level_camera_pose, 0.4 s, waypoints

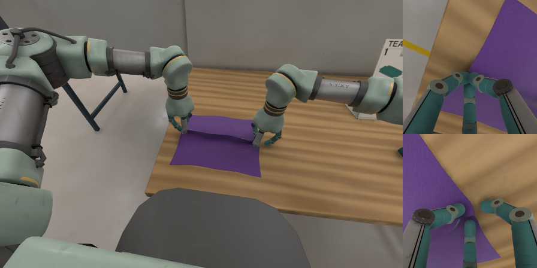R 214 462 367, 0 100 0, 36 0 -93, 25, tips 0 -17 146, 23 13 147, -16 10 145. L -71 435 409, 0 100 0, 63 0 78, 0, tips 0 5 147, 5 -4 148, -9 -6 147. Base. Head 9 49. Camera 1277, 0 75 66, 100 0 0
R553615342500600500536500407025t500500500i500500500m500500500 L482609352500600500563500578000t500500500i500500500m500500500 B500500500 E500500

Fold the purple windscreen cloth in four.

R554616342500600500536500407000t500521492i500501500m515491491 L482609352500600500563500578024t500479487i473516478m526516480 E501500
